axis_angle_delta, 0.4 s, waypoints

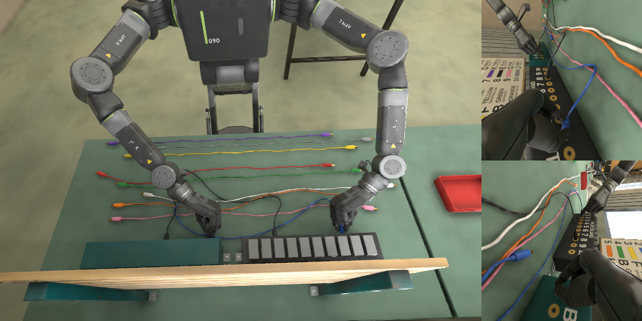R 646 -74 61, 72 2 -69, -1 100 1, 0, tips 14 42 124, 18 52 125, 6 43 69, -10 40 61, -20 40 55. L 648 321 60, 72 -4 -69, 4 100 -2, 1, tips 15 -35 124, 16 -57 126, 6 -45 62, -10 -43 56, -22 -41 51. Base. Camera 832 32 809, -50 -1 -87, 4 100 -3

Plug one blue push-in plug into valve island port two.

right position: 0.0 0.0 0.0; thumb: 0.0 0.3 -0.1; index: 0.0 -0.3 -0.1; middle: 0.0 0.1 -0.2; ring: 0.0 0.1 -0.2; little: -0.1 0.1 -0.1
left position: 1.1 0.1 0.1; rotation: 0.54 -0.81 -0.24 0.1; gripper: 0.0; thumb: 0.1 -2.3 -1.0; index: 0.5 2.5 -1.1; ring: 0.0 0.0 0.0; little: 0.0 0.0 0.0
base: 0.0 0.0 0.0
